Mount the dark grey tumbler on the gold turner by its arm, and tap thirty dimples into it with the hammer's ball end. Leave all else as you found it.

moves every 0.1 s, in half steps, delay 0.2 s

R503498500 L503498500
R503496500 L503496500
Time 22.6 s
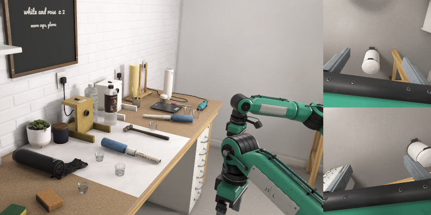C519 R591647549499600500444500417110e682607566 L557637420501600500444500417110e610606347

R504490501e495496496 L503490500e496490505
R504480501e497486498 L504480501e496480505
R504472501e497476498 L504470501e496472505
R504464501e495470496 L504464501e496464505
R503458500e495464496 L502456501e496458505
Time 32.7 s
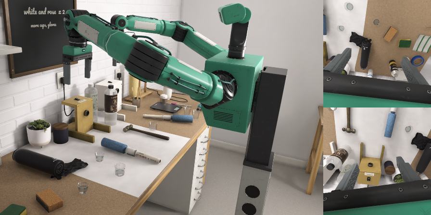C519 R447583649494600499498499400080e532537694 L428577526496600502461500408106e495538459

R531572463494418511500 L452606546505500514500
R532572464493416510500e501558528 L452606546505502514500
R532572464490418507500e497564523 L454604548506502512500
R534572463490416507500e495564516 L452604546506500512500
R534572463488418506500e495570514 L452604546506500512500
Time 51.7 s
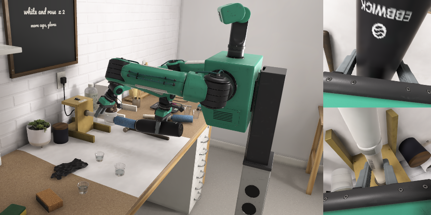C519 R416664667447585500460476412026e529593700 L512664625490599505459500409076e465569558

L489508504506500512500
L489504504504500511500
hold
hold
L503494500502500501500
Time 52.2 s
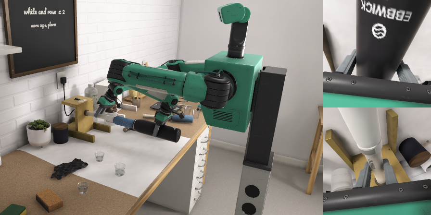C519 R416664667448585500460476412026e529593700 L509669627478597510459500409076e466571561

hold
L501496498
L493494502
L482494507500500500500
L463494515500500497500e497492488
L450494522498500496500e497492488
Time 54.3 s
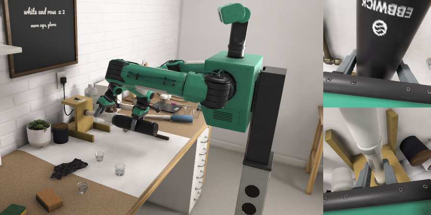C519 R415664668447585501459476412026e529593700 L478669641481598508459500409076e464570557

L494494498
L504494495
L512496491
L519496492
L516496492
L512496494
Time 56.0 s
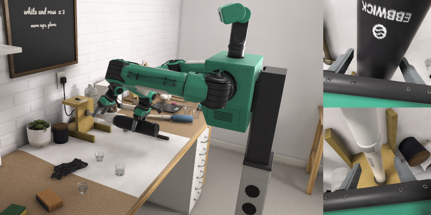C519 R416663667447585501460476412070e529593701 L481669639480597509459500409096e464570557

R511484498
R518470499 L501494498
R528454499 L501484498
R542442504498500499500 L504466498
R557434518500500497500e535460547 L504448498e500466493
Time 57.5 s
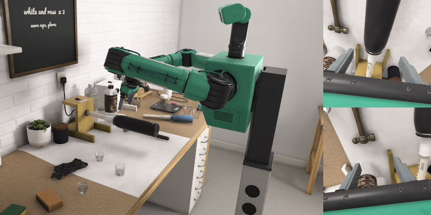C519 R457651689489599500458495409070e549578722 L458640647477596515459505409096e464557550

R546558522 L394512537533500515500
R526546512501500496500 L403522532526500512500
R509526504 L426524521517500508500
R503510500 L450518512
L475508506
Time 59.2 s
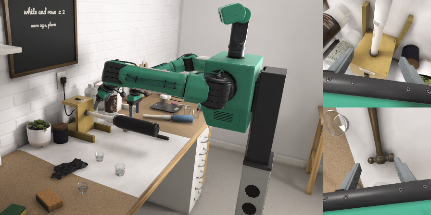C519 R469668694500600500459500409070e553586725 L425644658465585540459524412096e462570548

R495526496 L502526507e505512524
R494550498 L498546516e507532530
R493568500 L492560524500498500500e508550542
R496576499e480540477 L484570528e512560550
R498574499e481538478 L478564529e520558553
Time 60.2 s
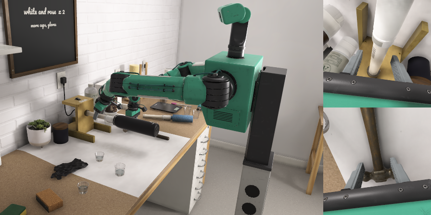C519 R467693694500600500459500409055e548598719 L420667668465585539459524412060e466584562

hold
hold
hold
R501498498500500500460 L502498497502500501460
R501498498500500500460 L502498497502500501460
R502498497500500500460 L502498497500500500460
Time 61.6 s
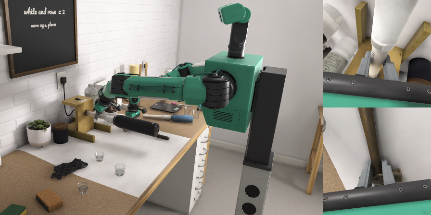C519 R467695694500600500459500409020e548600718 L419668668465585540460524412025e467586564

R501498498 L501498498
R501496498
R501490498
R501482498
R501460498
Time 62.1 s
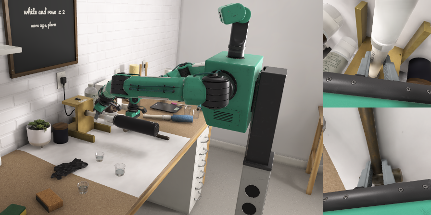C519 R467695694500600500459500409020e548600718 L419668668465585539460524412025e467587564

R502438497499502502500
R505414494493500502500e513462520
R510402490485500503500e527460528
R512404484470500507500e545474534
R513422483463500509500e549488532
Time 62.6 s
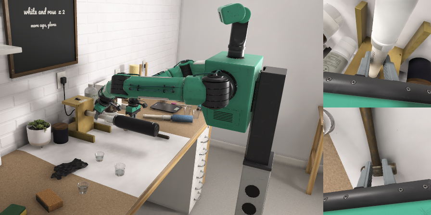C519 R467684693499600498458498409015e550594721 L419668668465585539460524412025e467587564

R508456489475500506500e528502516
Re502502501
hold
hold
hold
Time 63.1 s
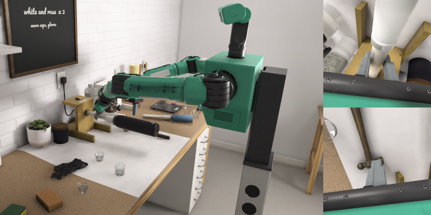C519 R469668691494597478459477412000e559590728 L419668668465585539460524412025e467587564

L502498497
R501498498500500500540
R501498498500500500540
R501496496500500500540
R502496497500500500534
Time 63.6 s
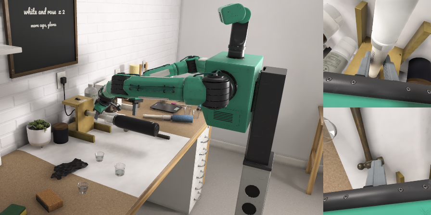C519 R469668691494597478459478412000e559590728 L419668668465585539460524412025e467587564

hold
R501498498
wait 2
R501500498502500501500
R499508502508500499500
R498520506516498495500
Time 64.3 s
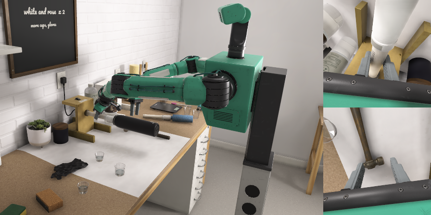C519 R469668691494597478459477412055e559590728 L419668668465585539460524412025e467587564

R494538511525498494500
R494558518530496493500
R495572514525498494500
R498578506515498497500e466532469
R502572501e478534476
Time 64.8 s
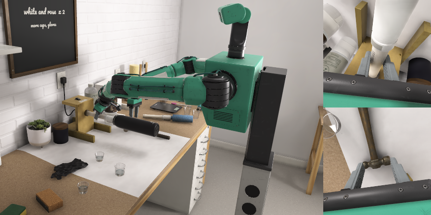C519 R468676694498600493460493409055e553591724 L419668668465585540460524412025e467587564

R502560501e483534479
R501544498
R501524498
R502508497
hold
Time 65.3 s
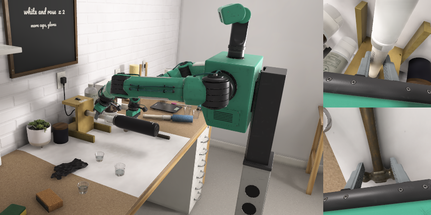C519 R467694695500600500461500408055e548598719 L419668668465585540460524412025e467587564

hold
hold
R501498498500500500460
R501498498500500500460
R501498498500500500460
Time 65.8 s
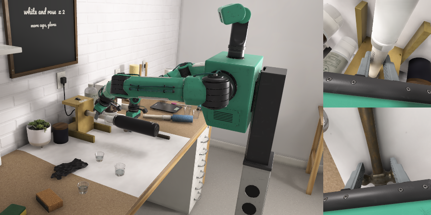C519 R467695695500600500461500408055e548599719 L419668668465585540460524412025e467587564

R501496498500500500466
hold
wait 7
R501494498
R501488498
R501472498
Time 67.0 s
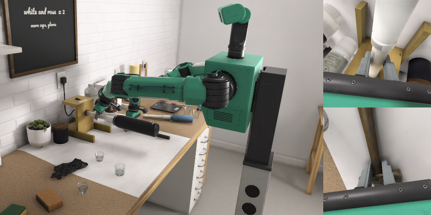C519 R467695695500600500461500408020e549599719 L419668668465585540460524412025e467587564

R501450496
R502426494497500500500
R506408492490500503500e514460521
R510400487479500504500e531462529
R513398480464500508500e549476535
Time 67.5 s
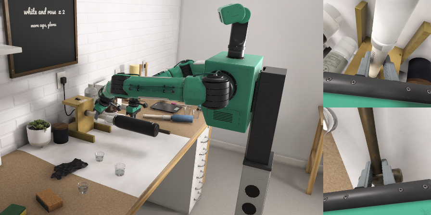C519 R467684695499600498461498408020e550595721 L419668668465585540460524412025e467587564

R516406472449500511500e559500535
R518414463435502516500e566520533
R521422453427502517500e568534527
R524428443424500517500e559544518
R527432432423500519500e557554511
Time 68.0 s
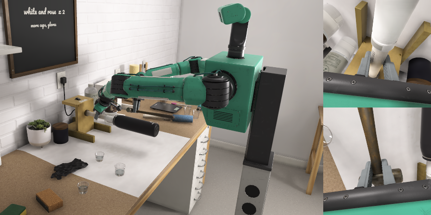C519 R471661688490590458462458417020e564591730 L419668668465585540460524412025e467587564

R529434426425500519500e553564503
R531434426425502519500e547564498
R534434425424500517500e543572490
R532438431429500517500e539586479
R530444440439500514500e533594470
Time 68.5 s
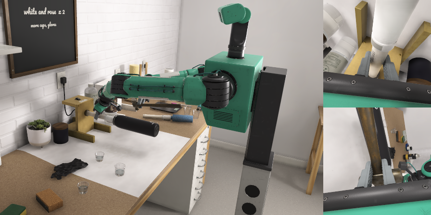C519 R479644671479543412474411463020e580604734 L419668668465585540460524412025e467587564

R525454454454502510500e527582468
R519466465471500505500e515558474
R513478477485500503500e505532484
hold
R502494494
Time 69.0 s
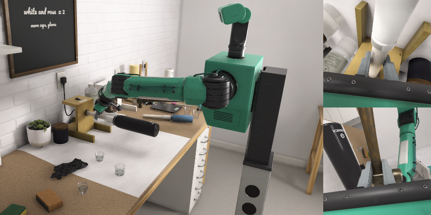C519 R485633660477501403483402503020e590623728 L419668668465585540460524412025e467587564

hold
hold
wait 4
R497492485e488516489
R490486470e483528479
R480478447e471538468
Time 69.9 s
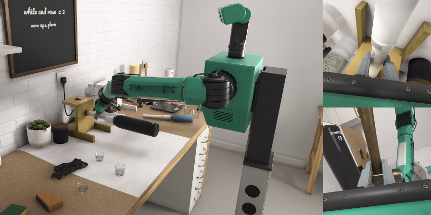C519 R485632659477500403483402504020e590624727 L419668668465585540460524412025e467587564

R470468434500502500500e460532470
R466466426e452520474
R468464430499502502500e452506481
R475472443e459502484
R485496463502502501500e474506485
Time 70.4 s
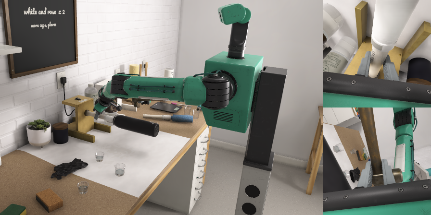C519 R478626644476500403483402504020e583631721 L419668668465585540460524412025e467587564

R496590489e497538470
R504654505e512560458
R514542495e510520490
R517392481e497462528
R514458488e500484513
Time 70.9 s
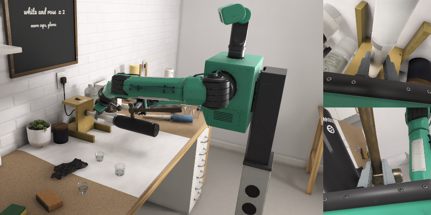C519 R476643639475499403485401505020e580638715 L419668668465585540459524412026e467587564

R514594501e512536474
R515534494e508520489
R516396482e496466525
R514462488503500500500e500484513
R514596501e514536475
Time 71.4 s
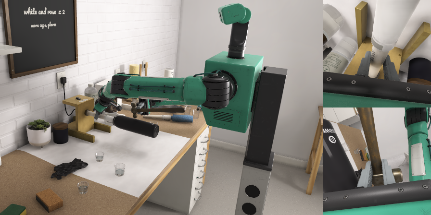C519 R479636637475499403484401505020e583638716 L419668669465585540459524412026e467587564

R516536495e511520488
R515394481e493466525
R511460488e500484513
R514598501e514536475
R516536495e511520488
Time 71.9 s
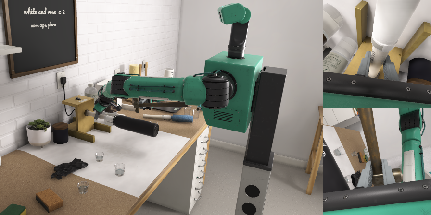C519 R482628635475500403484401504020e584635719 L419668668465585540459524412025e467587564

R516382479e491460528
R511362478
R510440487
hold
hold
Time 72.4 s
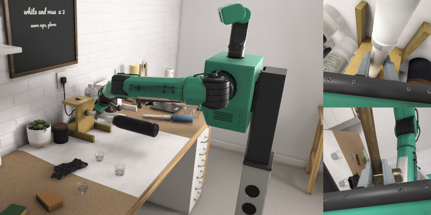C519 R486623633475501403484401503020e585631722 L419668668465585540459524412025e467587564

hold
hold
R500600500501502498500
R502670501502504497500e520562457
R511554488e511518488
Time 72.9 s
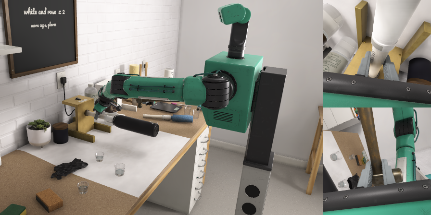C519 R486624633475500403484401504020e585632722 L419668668465585540459524412025e467587564

R516392479e490456530
R514460488e499482514
R514602501e516540472
R515536494e511522488
R517394481e491462526
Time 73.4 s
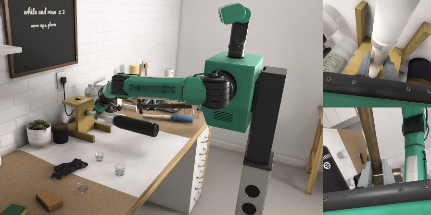C519 R488637632473503404482402502020e588634721 L419668668465585539460524412025e467587564

R514460488e499484512
R514600501e518540473
R516540495e513522487
R517394481e491462526
R513462487e499482512
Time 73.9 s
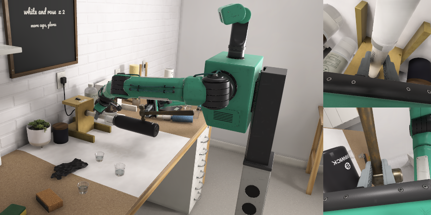C519 R491643631474501404483402504020e592638719 L419668668465585540459525412026e467587564

R513600500e518540473
R515536494e511522488
R518394483e489462527
R514462488e499484512
R514600498e519540472
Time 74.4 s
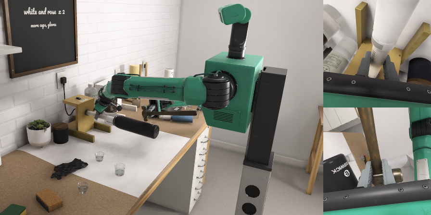C519 R494636629473501404483402504020e594638719 L419668668465585540459524412026e467587563

R515538494e513522487
R516392482e488460526
R514464488e499484512
R513602500e520542470
R506536499e507522485
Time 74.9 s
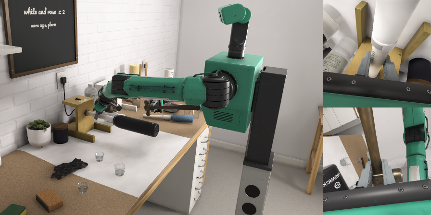C519 R498629626473502404483402503020e595634722 L419668668465585539460524412025e467587564

R494378491e468454529 L503496500503500500500
R476362495506500499500 L500498500512500494500
R461442505510498497500 L504498498524500491500
R433492519512496497500 L504498501534500485500
R415500526515496497500 L504498501535500484500
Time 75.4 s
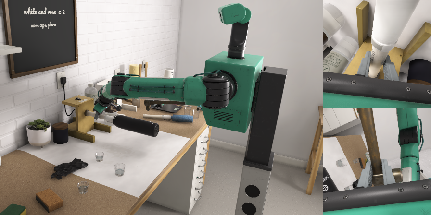C519 R496623627474504404482402501020e592630724 L419668669467584543460529413026e467587563

R423500525515498497500 L504498501534502485500
R444498518512500497500 L506498499532502484500
R474498508507500498500 L506498499532502484500e501548468
L506498499531502486500
R501496498 L506498499520500493500
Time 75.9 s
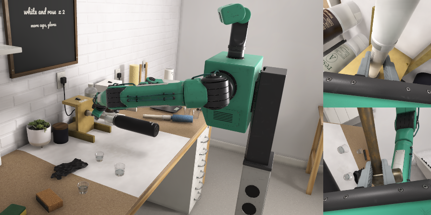C519 R478624632476516404479403489020e577625723 L419668669476572566466557425025e464596552

L504500498510500497500
hold
hold
R500498500497500500500 L504500498500502500525
R496498505496500502500
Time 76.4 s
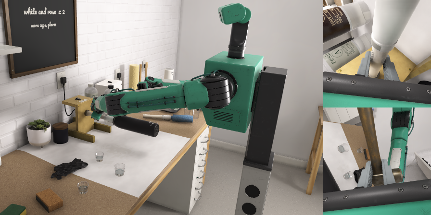C519 R478624633476516404479403489020e575624723 L419667670480565573469567432025e465601547

R491496508490500503500
R489494512488502503500e497514490
R489496514485502503500 L504496495495500504500
R488494516486502505500 L504496495487500507500
R492496511489502504500 L502496497473500512500
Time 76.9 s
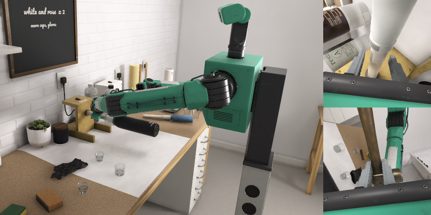C519 R475624635476509403481402495020e576627721 L419668670480565573469567432050e465602547

R495496506493502502500 L501500496462498516500
R498496503 L500498493457498520500e509450564
L500496493457498520500
R502496497 L500494493465498516500
L500496493476498512500
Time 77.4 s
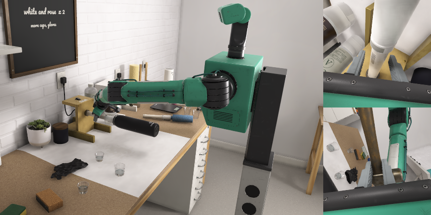C519 R473623638475502403483401502020e576630719 L419668669470580552461540417050e465592556

L502496494488500506500
hold
hold
hold
L502498497500500500460
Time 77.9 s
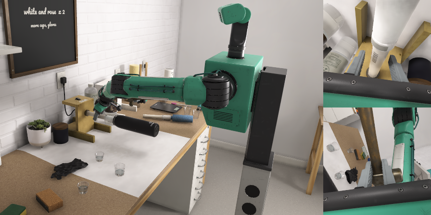C519 R473623638475502403483402502020e576630719 L419668668465585540460524412050e467587564

L502498497500500500460
L502498497500500500460
L502498497500500500474
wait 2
R501512498
R504596505
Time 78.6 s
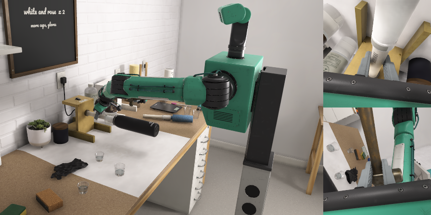C519 R473623638475502403483402502020e576630719 L419668668465585539460524412025e467587564

R507658508e514562458
R515542494e508518489
R517392481500500500500e495460529
R511460488e499482514
R513592500e511536476
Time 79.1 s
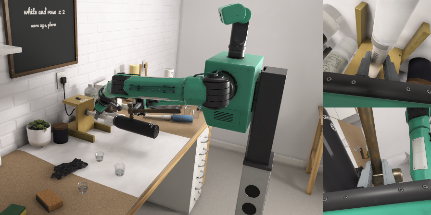C519 R475641639475501403483401504020e579638715 L419668668465585540459524412026e467587564

R515536494e511520488
R516392482e496464525
R513460490e500484513
R516594499e514538475
R516536492e511522488
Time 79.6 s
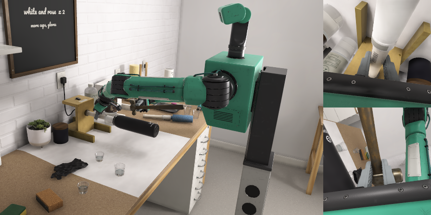C519 R478632637474502403483402503020e581634718 L419668669465585539460524412026e467587564

R516398482e495466524
R511464488e500484513
R513596500e514538475
R515538494e511520488
R517380481e491458528
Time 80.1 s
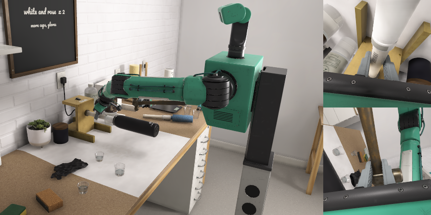C519 R481631635475503403483401501020e583633719 L419668668465585539459524412025e467587564

R512362481e483446535
R508440489
hold
R502498497497500500500
R502498497
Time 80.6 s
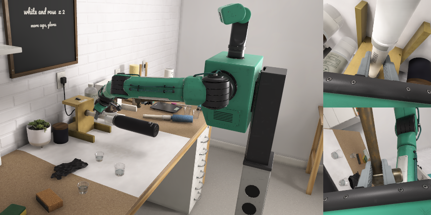C519 R484623633475503403483402502020e584630722 L419668668465585539460524412025e467587564

hold
hold
R503600502501500498500
R506668505e519562459
R513554493e510518490
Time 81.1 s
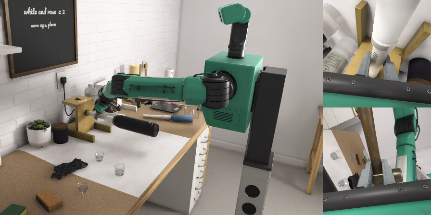C519 R484623633475501403483402503020e584631721 L419668668465585540460524412025e467587564

R516392482503502500500
R513460490
R514598498
R516538492e510520487
R516396482e491458528
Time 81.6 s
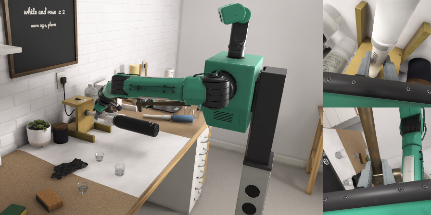C519 R486631632474504404483401500020e587633721 L419668668465585539460524412025e467587564

R513462490e497482513
R514600498e516542472
R515534494e511520488
R518394483e491460526
R513462490e499484512
